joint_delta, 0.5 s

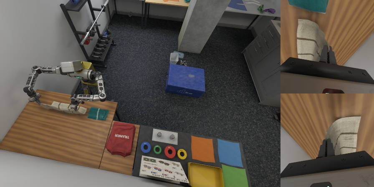R joints 124 78 -120 99 -80 70 -69, 471 -395 1014, 34 17 -93, -94 6 -34, 3. L joints 87 31 -77 108 -106 88 -13, 471 58 1014, 34 -16 -93, 94 7 34, 3. Torso joints 402. Base. Camera 859 855 2361, -48 -6 -87, -17 98 2

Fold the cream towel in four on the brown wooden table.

R455430454428524412474497 L468482475426462452449498 T499 B500500500
